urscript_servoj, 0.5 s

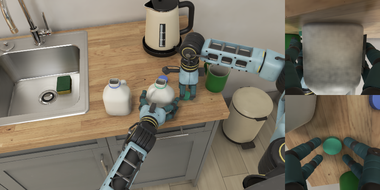R joints 87 85 -88 99 -91 90 -109, 425 -466 31, -1 -1 -100, 54 -84 0, 38, tips 18 -27 131, 19 27 131, -19 27 131, -19 -27 131. L joints 73 -17 -95 58 50 -13 -63, 472 -358 55, 30 -89 -34, 95 32 0, 104, tips 19 60 131, 19 -60 132, -19 -60 132, -19 60 132. Torso joints 679. Camera 171 104 782, 39 -48 -78, -80 -59 -4
servoj([1.5236, 1.4859, -1.5326, 1.7240, -1.5827, 1.5673, -1.9088]) # right
rq_move(168) # right
set_thumb([0.018, -0.027, 0.131]) # right
set_index([0.019, 0.027, 0.131]) # right
set_middle([-0.019, 0.027, 0.131]) # right
set_ring([-0.019, -0.027, 0.131]) # right
servoj([1.2718, -0.3051, -1.6510, 1.0181, 0.8688, -0.2355, -1.0911]) # left
rq_move(18) # left
set_thumb([0.019, 0.060, 0.131]) # left
set_index([0.019, -0.060, 0.132]) # left
set_middle([-0.019, -0.060, 0.132]) # left
set_ring([-0.019, 0.060, 0.132]) # left
set_torso([0.679])

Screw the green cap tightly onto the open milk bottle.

servoj([1.4900, 1.4875, -1.5492, 1.7256, -1.5935, 1.5159, -1.9079]) # right
rq_move(170) # right
set_index([0.019, 0.026, 0.131]) # right
servoj([1.2730, -0.3067, -1.6530, 1.0153, 0.8724, -0.2337, -1.0923]) # left
rq_move(57) # left
set_thumb([0.019, 0.049, 0.131]) # left
set_index([0.019, -0.052, 0.131]) # left
set_middle([-0.019, -0.051, 0.131]) # left
set_ring([-0.019, 0.051, 0.131]) # left
